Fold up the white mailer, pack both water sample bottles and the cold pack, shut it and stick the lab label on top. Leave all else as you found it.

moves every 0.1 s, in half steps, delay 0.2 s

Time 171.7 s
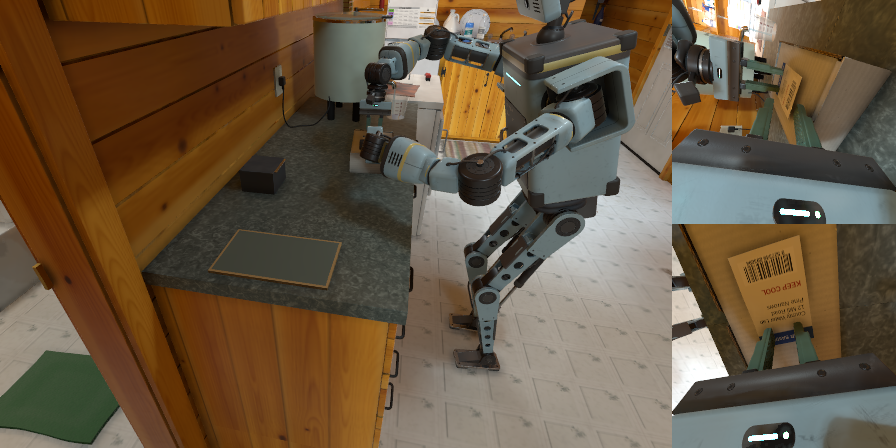C534 R536621576498599487400499510028e593549632 L533613544509530595497595470029e586595440

R496508450e488500458 L492474428484500502500
R498522474 L496490466492500500500
R498522498 L500498496
hold
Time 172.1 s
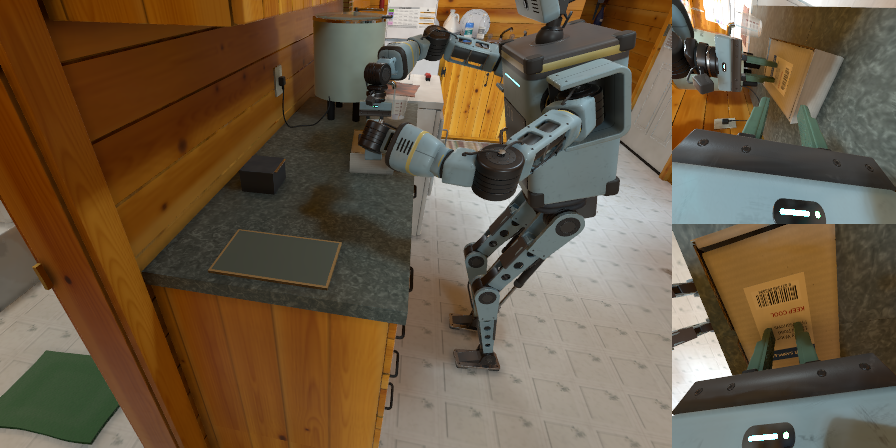C534 R535620567499599486400500509028e591549625 L530606524508543590496590457040e589585430

R500504500
R498490490
R496486468
R494492446
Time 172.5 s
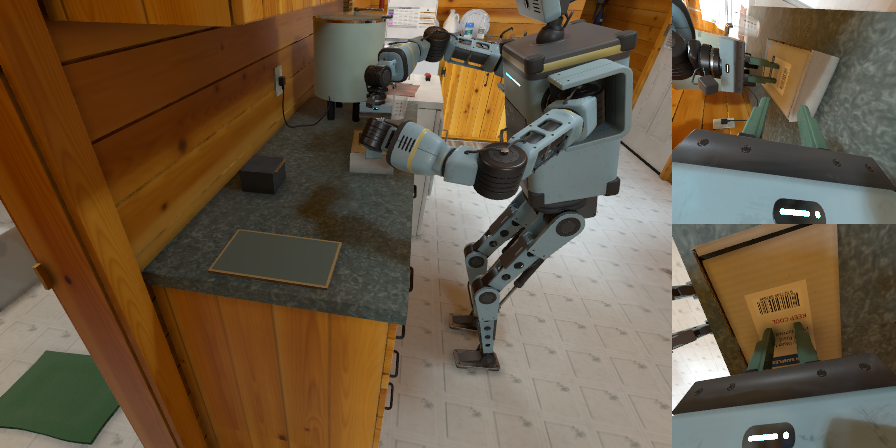C534 R535621566498599486400500510028e591549624 L531605524509544590496590456040e589585430

R496510450
R498522476
R498520496
R500514502
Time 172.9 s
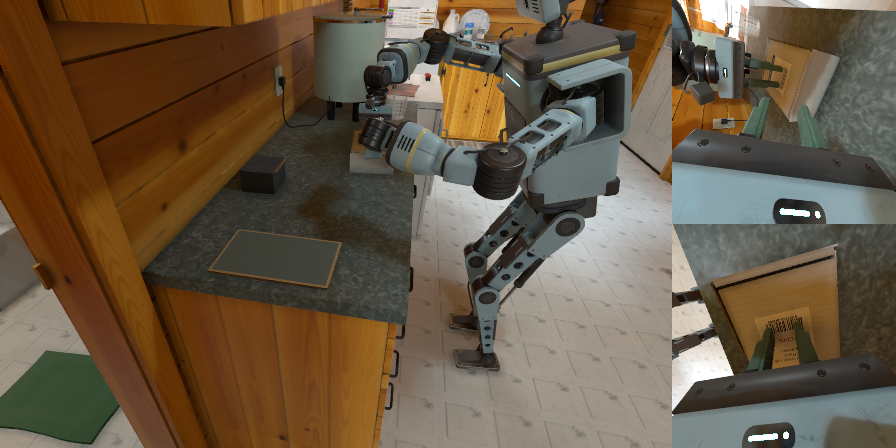C534 R534620558499599486400500509028e589551617 L531605524509544590496590457040e589585430

R500514502500500500500
hold
hold
hold
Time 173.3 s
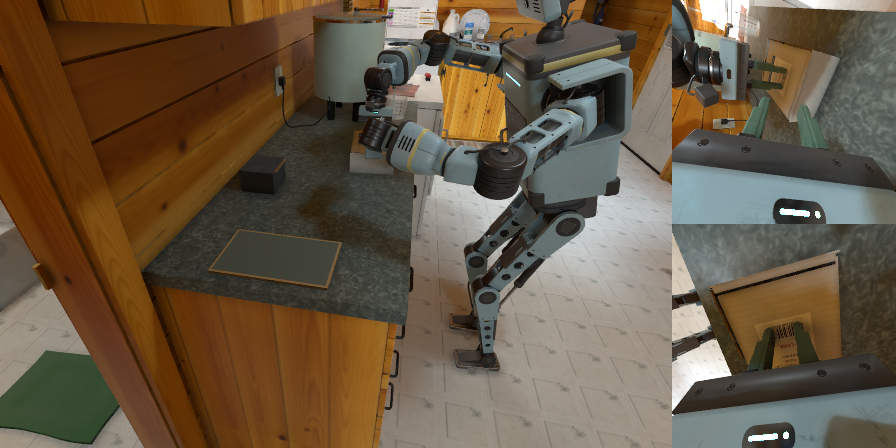C534 R534621557498599486400499510028e589551616 L531605524509544590496590457040e589585430

hold
hold
L496500500
hold
L496502500
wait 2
R508476516500508498503e508474516 L498500500
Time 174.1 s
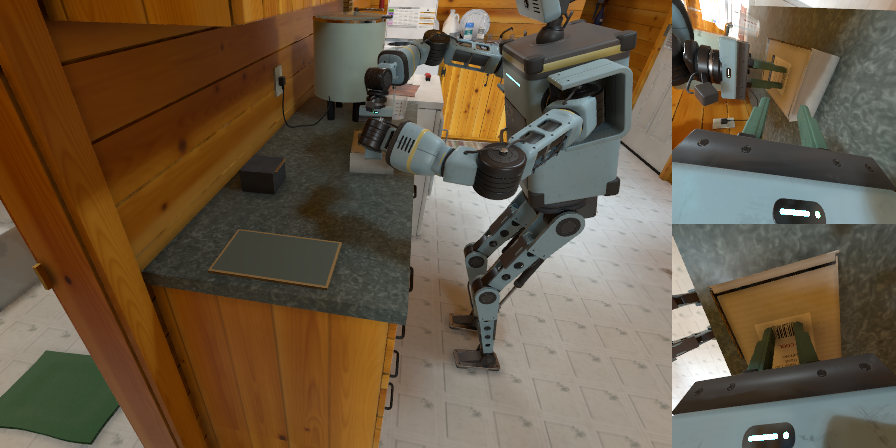C534 R534621557497599486400499510028e589551616 L530605524509544590496590457040e589585430

R516440536500516496510e518450536
R528430562502530496500e530440562
R544450582502542496508e536448580
R548464594502548496500e544452586
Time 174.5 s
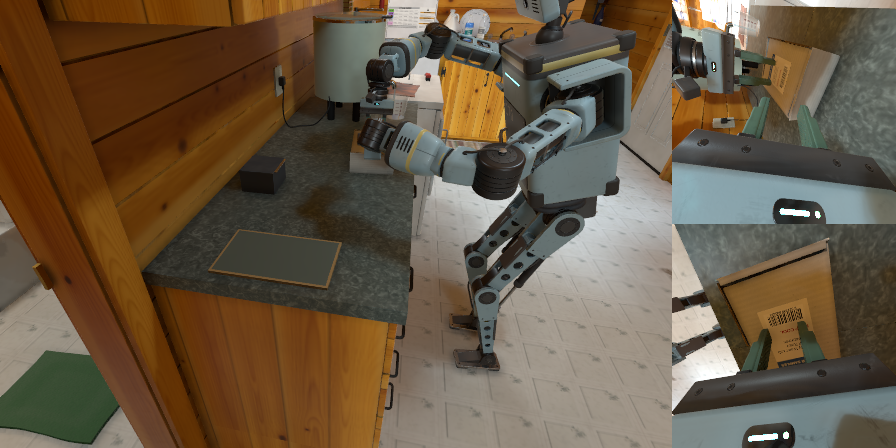C534 R536613562498599487402500518038e591546620 L530605524509544590496590457040e589585430

R548464596504548496507e552452582
R548464594504548496500e556456576
R548466594504550494507
R548464594502550494500
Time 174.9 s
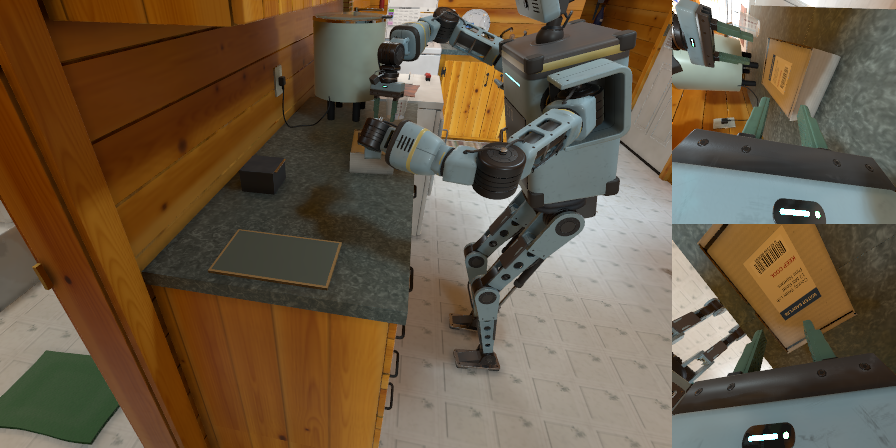C534 R546605581496599490414501550053e600535637 L530605524509544590496590457040e589585430

R544466586502544496500
R528480556502528498500e540480534
R510494518502510498500e512492508
Re498500498
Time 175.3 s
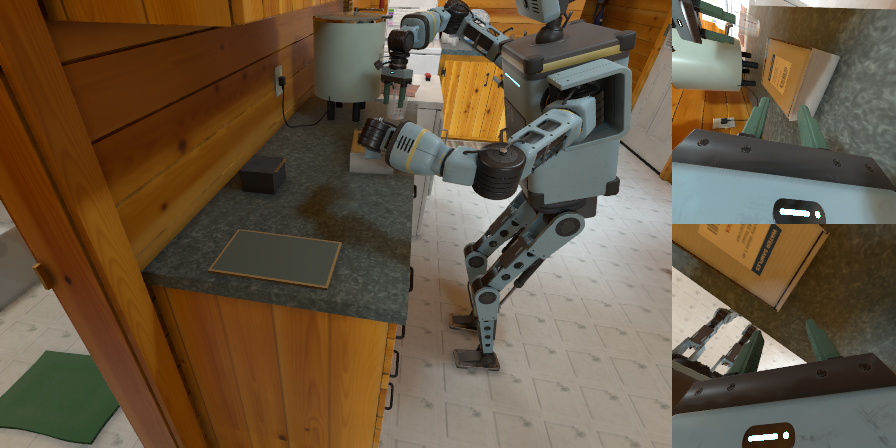C534 R555598600496600493435503576060e612529653 L530605524509544590496590457040e589585430

hold
hold
hold
hold
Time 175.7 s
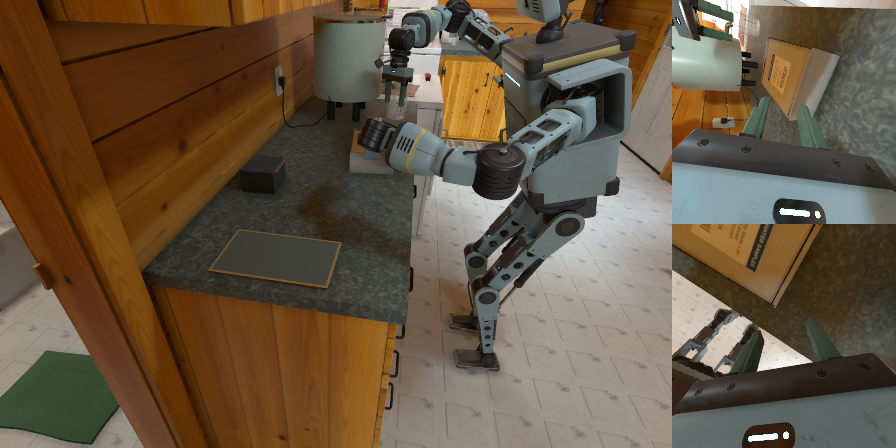C534 R556597600496600493437503577060e614528654 L530605524509544590496590457040e589585430

hold
hold
hold
hold
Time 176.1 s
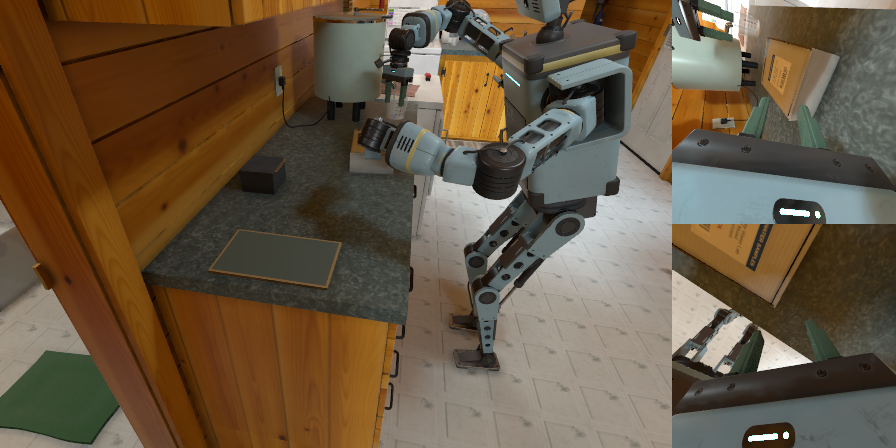C534 R556597601496600493437503577060e614528654 L530605524509544590496590457040e589585430

hold
hold
hold
hold
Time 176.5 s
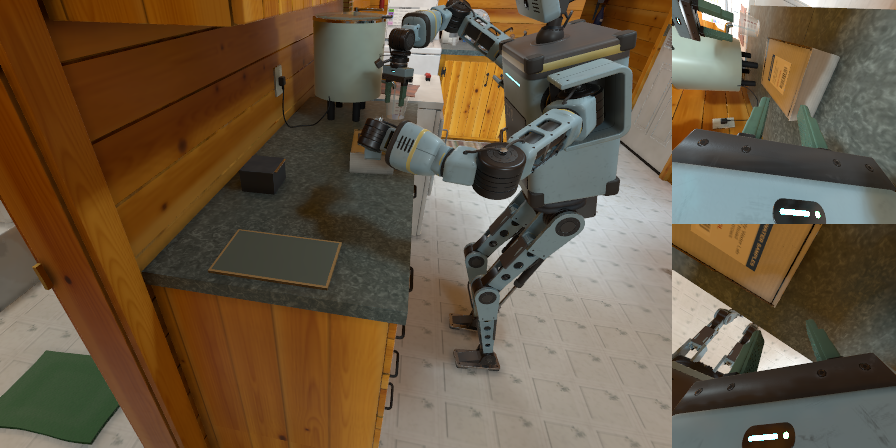C534 R556597601496600493437503577060e614528654 L530605524509544590496590457040e589585430

done
